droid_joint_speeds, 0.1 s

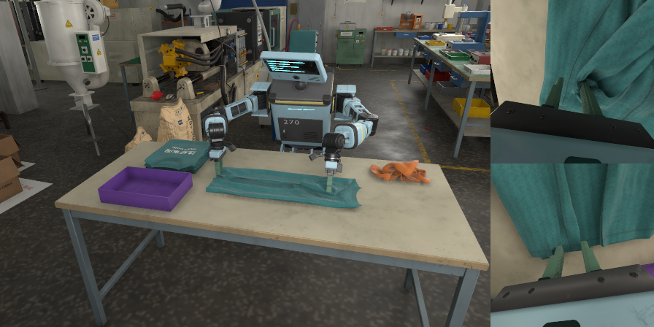R joints 117 35 -74 60 79 -97 -66, 663 -323 34, 1 1 -100, 100 0 1, 33. L joints 121 23 -85 57 74 -73 -55, 751 204 41, 38 -2 -92, -92 0 -38, 33. Torso joints 302. Base. Camera 2098 219 788, -87 -25 -43, -26 96 -3

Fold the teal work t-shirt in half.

[0.19, -0.04, 0.07, -0.02, 0.03, -0.24, 0.02, 0.55, 0.15, 0.01, 0.12, 0.03, 0.09, -0.25, 0.15, 0.55, 0.000, 0.000, 0.000, 0.00]
